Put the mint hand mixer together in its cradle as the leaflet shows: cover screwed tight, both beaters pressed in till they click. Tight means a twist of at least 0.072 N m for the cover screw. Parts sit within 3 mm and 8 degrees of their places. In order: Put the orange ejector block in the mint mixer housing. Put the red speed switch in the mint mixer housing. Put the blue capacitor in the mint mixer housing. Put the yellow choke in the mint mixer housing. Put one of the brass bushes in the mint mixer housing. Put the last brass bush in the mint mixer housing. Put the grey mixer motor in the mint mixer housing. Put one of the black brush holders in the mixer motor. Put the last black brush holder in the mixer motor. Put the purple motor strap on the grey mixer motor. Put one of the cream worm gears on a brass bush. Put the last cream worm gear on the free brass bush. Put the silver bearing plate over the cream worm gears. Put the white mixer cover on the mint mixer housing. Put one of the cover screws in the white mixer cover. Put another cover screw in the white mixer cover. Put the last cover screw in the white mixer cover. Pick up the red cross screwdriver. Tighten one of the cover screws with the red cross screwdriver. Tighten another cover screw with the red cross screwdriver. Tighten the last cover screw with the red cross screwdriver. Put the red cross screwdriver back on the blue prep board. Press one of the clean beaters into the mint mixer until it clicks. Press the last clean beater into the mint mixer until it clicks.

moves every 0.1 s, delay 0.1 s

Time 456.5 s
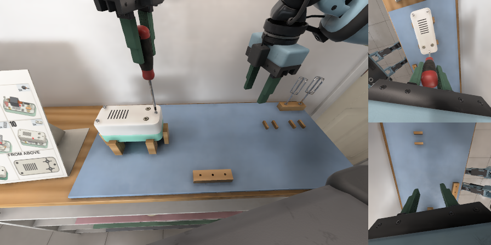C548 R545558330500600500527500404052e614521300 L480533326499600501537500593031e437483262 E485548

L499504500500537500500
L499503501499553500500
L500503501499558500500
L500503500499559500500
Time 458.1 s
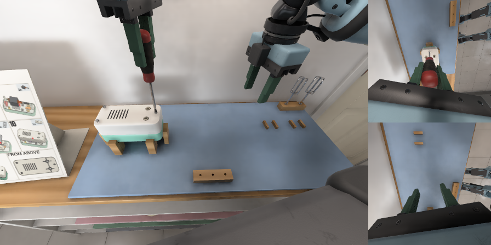C548 R545557330500600500527500404052e614520301 L480533326499600500452500412031e427500275 E485548

L500504501499559500500e498510505
L500504501499559500500
L500504501499558500500
L500504501499558500500
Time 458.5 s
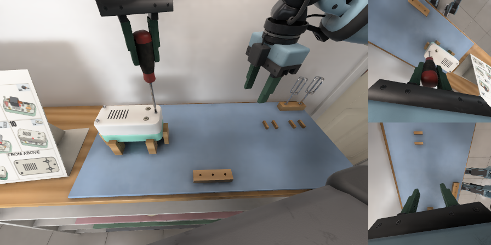C548 R545557330500600500527500404052e614521301 L480533326499600500402499480031e427504277 E485548

L500504501499559500500
L500504501499543500500
L500504501500520500500
L500504500500506499500
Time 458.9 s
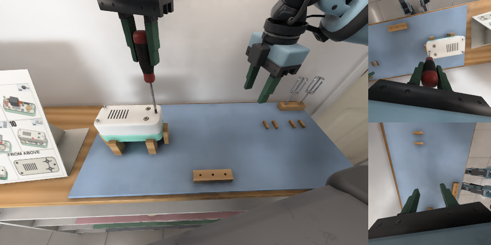C548 R545557330500600500527500404052e614520301 L480533326498600500408498538031e427507278 E485548

hold
hold
L501499501499499500500e501496497
L500493501499497500500e504487494
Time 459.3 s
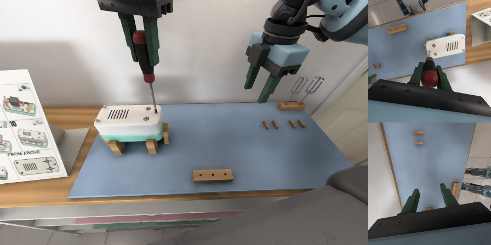C548 R545557330500600500527500404052e615520300 L480533326498600500408498539031e427506278 E485548

L500491501500482500500e504486493
L500494500501461500500e502489494
L500498500501448500500e501491495
L500499500501444499500
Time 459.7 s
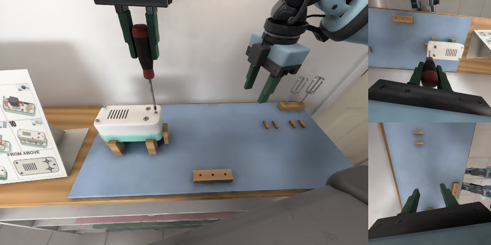C548 R545557330500600500527500404052e614520300 L480530326498600500401498490031e428501275 E485548

L500500500500443499500
L499500500500443500500
L500500500500443500500e502490493
L500500500501444500500
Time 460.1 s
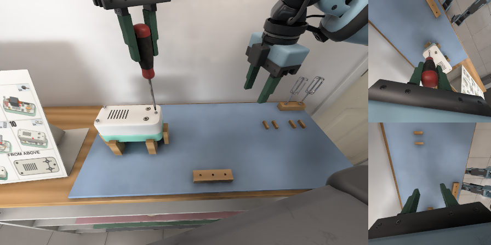C548 R545557330500600500527500404052e615520300 L480530326499600499443499418031e428497273 E485548

L500499500501445500500
L500499500501446500500
L500500501500447499500
L500500500500445499500
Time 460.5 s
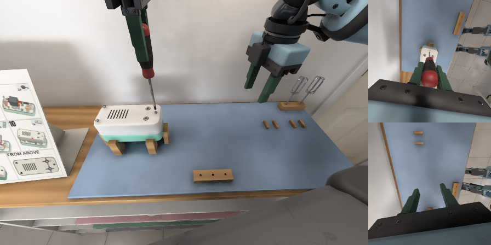C548 R545557330500600500527500404052e614520300 L480530326500600500520500402031e429494271 E485548

L500500500500444500500
L499499500501443501500
L500500500501443500500
L500500500501443500500e505488491
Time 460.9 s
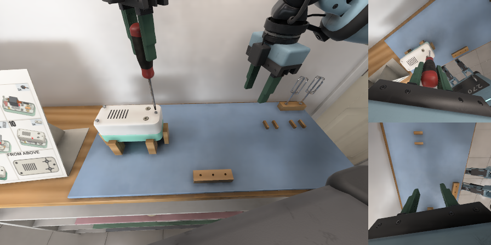C548 R545557330500600500527500404052e614520300 L480530326500600501587501451031e430490268 E485548

L499500500500443500500
L500499500500443500500
L500500500500443500500
L500500500501443500500e510488490
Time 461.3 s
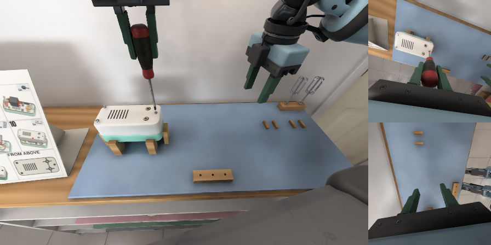C548 R545557330500600500527500404052e614520300 L480531326499600501594500533031e433486265 E485548

L500499500501443500500
L499499499500443500500
L500503499500454500500
L500508500500476500500e499500499
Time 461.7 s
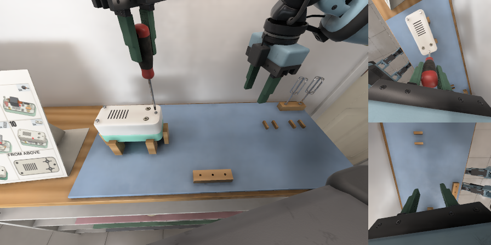C548 R545557330500600500527500404052e614520300 L480531326499600501542500591031e437482262 E485548

L500510500500504500500e491506505
L499506500500533500500e488510508
L500503500500551500500e488511509
L500503501499557500500
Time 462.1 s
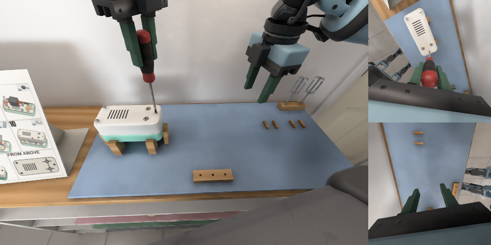C548 R545557330500600500527500404052e614520300 L480533326499600501572500569031e433485264 E485548

L500503501499558500500
L500503500499559500500
L500503500500558500500e492510507
L500503500499558500500
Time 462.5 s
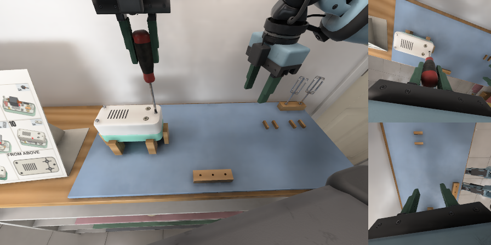C548 R545557330500600500527500404052e614520300 L480533326500600501600501491031e430490268 E485548

L500503501499559500500
L500503501499559500500
L500503500499559500500e496510507
L500503500499558500500
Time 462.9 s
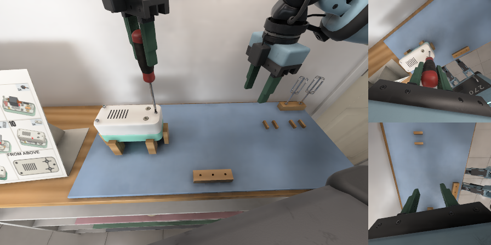C548 R545557330500600500527500404052e614520300 L480533326499600500558501418031e428495271 E485548

L500503500499558500500
L499503501499559500500
L499503501499559500500
L500503501499558500500e497509504
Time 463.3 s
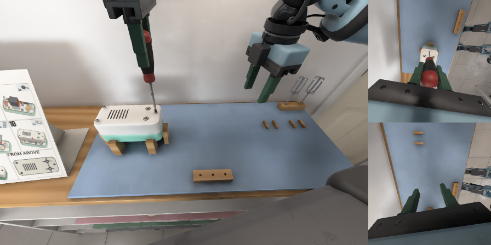C548 R545557330500600500527500404052e614520300 L480533326499600500475500403031e427500274 E485548

L500503500499558500500
L500503500499559500500
L500503501499558500500
L500503501499558500500
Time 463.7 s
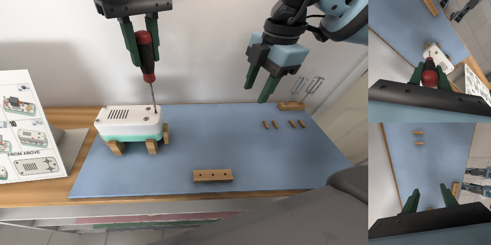C548 R545557330500600500527500404052e614520301 L480533326499600500410499456031e427503276 E485548

L500503500499558500500e498508503
L500503500500559500500
L500503500500548500500
L500503501499525500500
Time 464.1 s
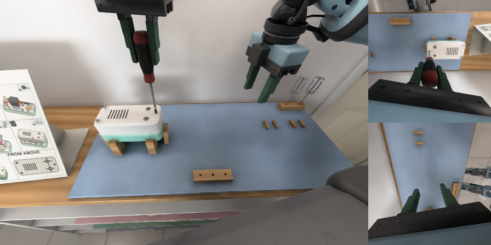C548 R545557330500600500527500404052e614520301 L480533326498600501406498534031e426506278 E485548

hold
hold
hold
L500497500500498500500e500495497
